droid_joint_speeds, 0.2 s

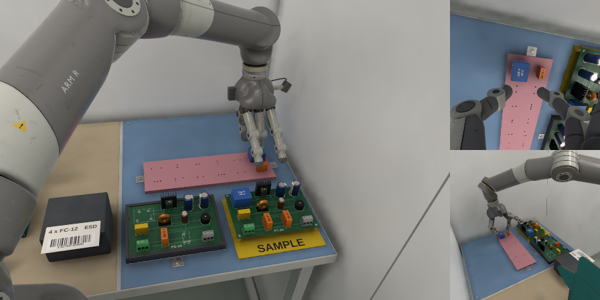R joints 9 71 -47 56 14 89 93, 654 -365 84, -15 -3 -99, -96 -24 15, 44, tips 0 -35 176, 30 124 157, 0 32 178, -30 125 156. Torso joints 831. Base. Camera -66 -209 633, 77 -10 -63, -8 -100 6

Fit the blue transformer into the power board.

[0.16, 0.25, -0.04, -0.45, 0.01, 0.25, 0.38, 0.71, 0.000, 0.000, 0.000, 0.000, 0.000, 0.000, 0.000, 0.000, 0.000, 0.000, 0.000, 0.000, 0.000, 0.000, 0.000, 0.00]
